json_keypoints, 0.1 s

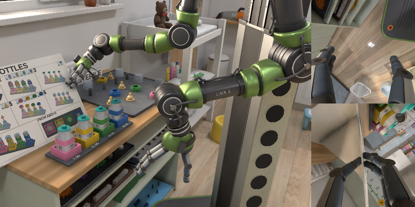R 554 -247 155, 45 80 -41, -61 60 51, 0, tips 0 -8 145, 12 7 146, -12 7 146. L 258 219 48, 30 0 -95, -95 0 -30, 126, tips 0 75 145, 12 -74 147, -12 -74 147. Base. Camera 429 911 592, -18 -89 -41, -98 17 5
{"right": {"points": [500.7, -342.4, 203.8, 560.3, -252.8, 149.8, 548.1, -240.7, 160.0], "thumb": [0.0, -8.2, 144.9], "index": [11.5, 6.8, 146.4], "middle": [-11.5, 7.2, 146.3]}, "left": {"points": [221.7, 219.5, 162.0, 188.4, 219.3, 25.5, 327.6, 218.9, 69.8], "thumb": [0.0, 75.2, 145.4], "index": [11.5, -74.1, 146.5], "middle": [-11.5, -74.1, 146.5]}, "base": [0.0, 0.0, 0.000]}

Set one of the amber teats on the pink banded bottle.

{"right": {"points": [486.5, -360.1, 204.0, 546.3, -270.7, 149.9, 533.9, -258.4, 160.3], "thumb": [0.0, 3.0, 139.7], "index": [11.5, -2.9, 142.2], "middle": [-11.5, -2.6, 142.0]}, "left": {"points": [221.5, 219.5, 162.1, 188.3, 219.4, 25.6, 327.5, 218.9, 69.9]}, "base": [-0.1, 0.0, 0.000]}
